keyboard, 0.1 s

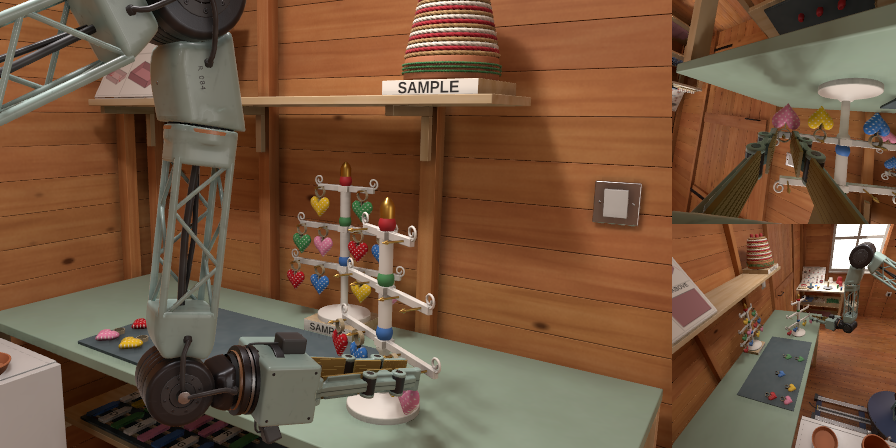R 98 383 875, 88 16 45, -45 -2 89, 26. Base. Camera 510, 0 17 99, 100 -1 0

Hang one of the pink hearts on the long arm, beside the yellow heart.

> d4 f1 w2 x15
